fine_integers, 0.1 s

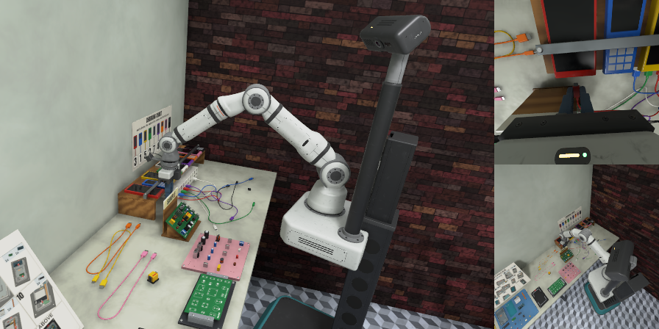R 632 270 905, -1 -1 -100, 32 -95 0, 11. Base. Camera -156 1207 1549, 40 -84 -37, -87 -47 12
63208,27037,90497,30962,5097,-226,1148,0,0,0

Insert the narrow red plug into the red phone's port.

63211,27044,90499,30965,5092,-226,0,1,0,0
